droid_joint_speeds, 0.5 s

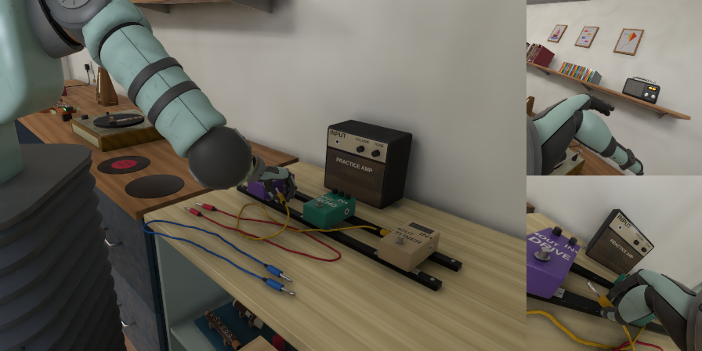R joints -31 42 1 114 140 82 -103, 230 -550 814, 18 -23 -96, 25 -93 27, 8, tips 14 28 105, 19 49 106, 4 49 105. L joints 29 43 -23 118 66 -19 66, 483 69 1176, 12 -98 -14, -91 -5 -41, 81, tips 13 10 103, 18 -89 104, 3 -89 105. Torso joints 318. Camera -629 -482 1234, 92 -2 -39, -2 -100 0

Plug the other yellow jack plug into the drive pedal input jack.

[0.02, 0.27, -0.04, -0.33, 0.26, -0.83, 0.05, 1.00, 0.000, 0.000, 0.000, 0.000, 0.000, 0.000, 0.000, 0.000, 0.000, 0.00, 0.00, 0.00, 0.00, 0.00, 0.00, 0.00, 0.00, 0.000, 0.000, 0.000, 0.000, 0.000, 0.000, 0.000, 0.000, 0.000, 0.000]
